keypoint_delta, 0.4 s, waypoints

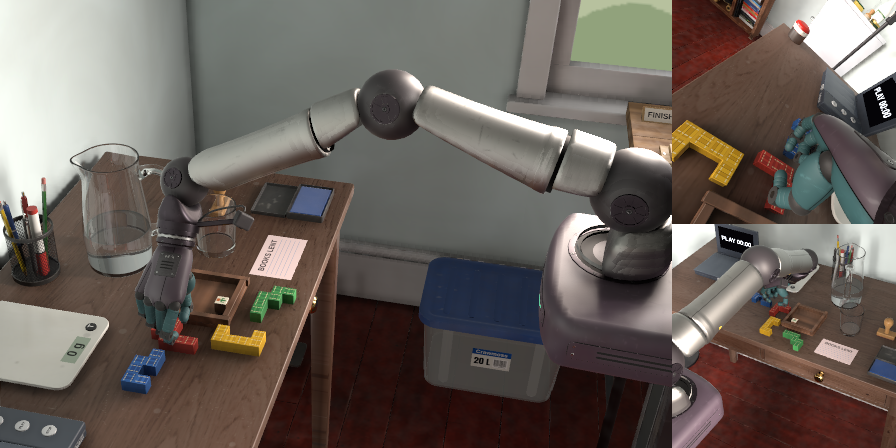R -222 943 1110, 0 100 0, -21 0 -98, 15, tips 17 26 106, 17 68 107, 6 43 74, -10 40 66, -21 39 60. Camera 977, 1 55 83, 100 -3 0

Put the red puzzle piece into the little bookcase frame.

R499526500500500506498500497t500500500i500500500m500500500r499500500l501500500
